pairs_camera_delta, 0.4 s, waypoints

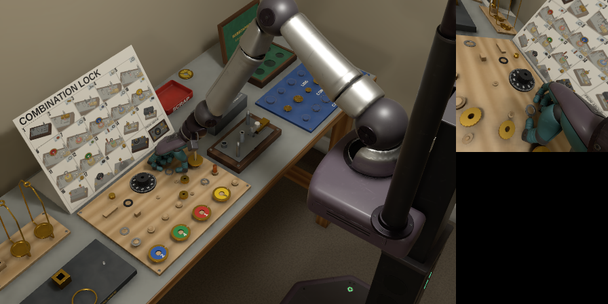R -171 59 1727, -2 79 61, -99 -8 8, 21, tips 16 22 106, 17 72 108, 6 44 74, -10 40 66, -22 39 59. Base. Camera 1272, 0 -70 -71

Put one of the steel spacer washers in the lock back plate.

position x=+0 y=+0 z=+1 rotation rx=+0.0 ry=+0.0 rz=+0.1 grip=-5 thumb thumb_x=+1 thumb_y=+5 thumb_z=+0 index index_x=+0 index_y=-5 index_z=+0 middle middle_x=-1 middle_y=+0 middle_z=+0 ring ring_x=+0 ring_y=+0 ring_z=+0 little little_x=+0 little_y=+0 little_z=+0 | base forward=+0 left=+0 turn_left=+0.0
